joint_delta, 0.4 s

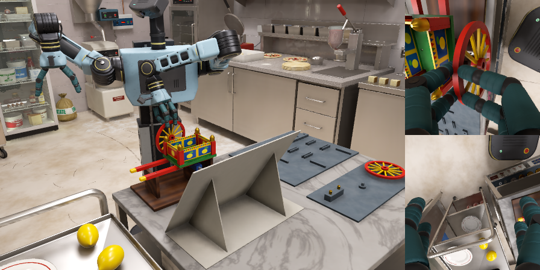R joints 44 132 -19 125 -48 97 104, 263 -396 364, 0 0 -100, 0 100 0, 112, tips 19 -66 131, 19 66 131, -19 66 131, -19 -66 131. L joints 114 1 -97 122 -85 91 -40, 287 -21 202, 33 19 -92, -87 -31 -38, 0, tips 19 -9 120, 19 -25 133, -19 -22 132, -19 -6 119. Torso joints 716. Base. Camera 1523 -227 645, -90 25 -37, 28 96 -2

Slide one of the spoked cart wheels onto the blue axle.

R501500499500501500500500 L454424405446448483439501t500497498i500509498m500510497r500496497 B500500500
